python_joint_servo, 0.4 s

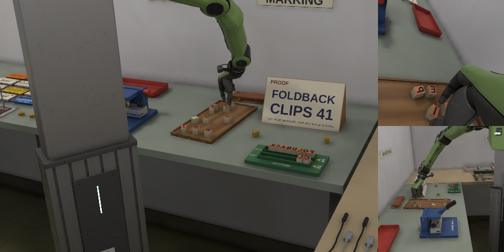R joints -52 65 62 24 69, 171 -616 63, -1 0 -100, 100 -9 -1, 17, tips 15 25 125, 15 70 126, 7 43 74, -10 40 66. Torso joints 856. Base. Camera -1494 324 813, 83 -39 -41, -45 -89 -6
arm.servo_j([-0.911, 1.137, 1.087, 0.420, 1.212])
arm.gripper.move(0.017)
arm.move_thumb(0.015, 0.025, 0.125)
arm.move_index(0.015, 0.070, 0.126)
arm.move_middle(0.007, 0.043, 0.074)
arm.move_ring(-0.010, 0.040, 0.066)
torso.move(0.856)
base.move(0.000, 0.000, 0.000)

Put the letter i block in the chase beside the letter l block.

arm.servo_j([-0.902, 1.135, 1.104, 0.377, 1.191])
arm.move_ring(-0.010, 0.040, 0.065)
torso.move(0.854)
